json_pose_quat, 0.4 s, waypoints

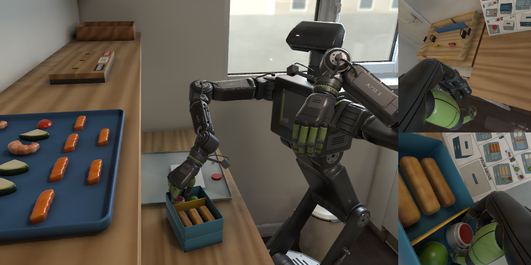R 579 12 73, 18 -12 -98, 90 43 11, 27, tips 14 17 124, 15 73 126, 7 45 62, -9 42 56, -22 42 51. L 372 335 373, -1 0 -100, -90 -43 1, 18, tips 15 -30 125, 21 -63 125, 5 -63 125, -12 -63 122, -27 -66 109. Base. Camera 939 895 740, -40 -82 -40, -90 44 0
{"right": {"position": [0.579, 0.012, 0.073], "rotation": [0.109, 0.534, 0.839, -0.003], "gripper": 0.027, "thumb": [0.014, 0.017, 0.124], "index": [0.015, 0.073, 0.126], "middle": [0.007, 0.045, 0.062], "ring": [-0.009, 0.042, 0.056], "little": [-0.022, 0.042, 0.051]}, "left": {"position": [0.372, 0.335, 0.373], "rotation": [0.001, 0.845, -0.534, -0.004], "gripper": 0.018, "thumb": [0.015, -0.030, 0.125], "index": [0.021, -0.063, 0.125], "middle": [0.005, -0.063, 0.125], "ring": [-0.012, -0.063, 0.122], "little": [-0.027, -0.066, 0.109]}, "base": [0.000, 0.000, 0.000]}

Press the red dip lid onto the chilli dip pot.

{"right": {"position": [0.573, 0.007, 0.138], "rotation": [0.107, 0.519, 0.848, -0.004], "gripper": 0.033, "thumb": [0.015, 0.014, 0.124], "index": [0.016, 0.080, 0.125], "middle": [0.007, 0.044, 0.069], "ring": [-0.010, 0.041, 0.062], "little": [-0.022, 0.039, 0.055]}, "left": {"rotation": [0.001, 0.845, -0.534, -0.005]}}
